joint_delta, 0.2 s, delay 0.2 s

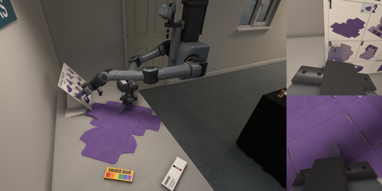R joints 69 7 -85 83 -47 -42 105, 562 154 21, 53 39 -75, 60 -80 1, 0. L joints 89 8 -99 43 -31 -19 110, 852 68 153, 82 -12 -55, -16 -99 -2, 1. Torso joints 299. Base. Camera 660 1065 760, -24 -80 -55, -96 27 2

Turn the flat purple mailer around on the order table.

R493499497498494509501500 L494488499481513512493504 T499 B500500500
